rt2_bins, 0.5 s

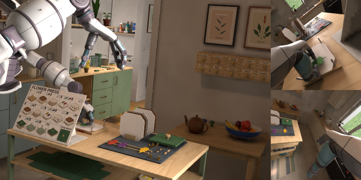R 392 -514 532, 1 -1 -100, 100 0 1, 119, tips 21 -14 152, 30 130 154, 6 130 155. L 535 371 26, 0 0 -100, -67 74 0, 13, tips 25 -34 134, 26 -79 136, 9 -55 81. Base. Camera 69 -1783 687, 34 92 -18, 94 -33 8

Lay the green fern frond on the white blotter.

0 128 128 128 128 128 128 0 128 128 128 128 128 128 128 128 128 128 128 125 128 128 128 255 127 129 128 127 127 129 128 128 128 128 128 128
